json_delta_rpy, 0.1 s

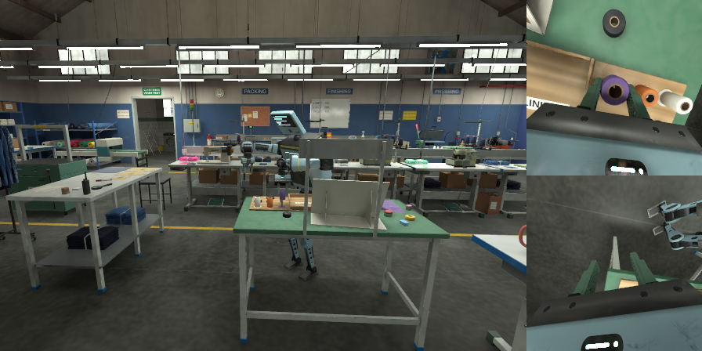R 454 -238 182, 0 0 -100, -97 26 0, 56. L 499 293 124, 21 28 -94, 81 -59 0, 42. Base. Camera 1648 1668 627, -57 -80 -21, -81 58 1

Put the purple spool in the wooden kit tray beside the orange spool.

{"left": {"position": {"x": -0.8, "y": -0.9, "z": -0.6}, "grip": 0.35}}
